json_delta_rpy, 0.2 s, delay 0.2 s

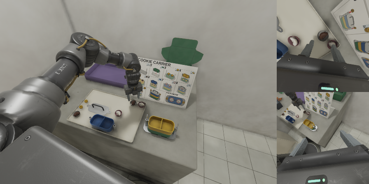R 433 -313 426, 45 55 -71, 77 -63 0, 110. L 590 292 88, 1 0 -100, 69 -72 0, 58. Base. Camera 122 35 710, 62 29 -73, 43 -90 0

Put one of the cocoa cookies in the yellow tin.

{}
